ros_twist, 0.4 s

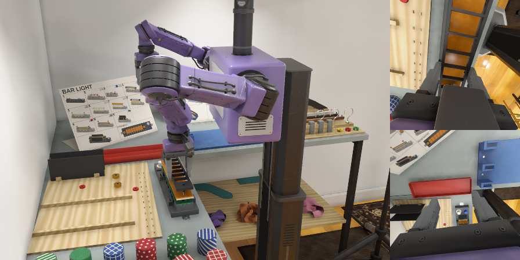R 348 -418 1131, 0 -1 -100, -98 -21 0, 66. L 270 62 929, 0 0 -100, -99 -11 0, 55. Base. Camera 378 1251 1540, -13 -93 -36, -99 14 -1

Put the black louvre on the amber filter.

right_twist: {linear: {x: 0.000, y: 0.000, z: 0.000}, angular: {x: 0.00, y: 0.00, z: 0.00}}
right_gripper: {position: 0.066}
left_twist: {linear: {x: 0.000, y: 0.000, z: -0.010}, angular: {x: 0.00, y: 0.00, z: 0.00}}
left_gripper: {position: 0.045}
cmd_vel: {linear: {x: 0.000, y: 0.000}, angular: {z: 0.000}}
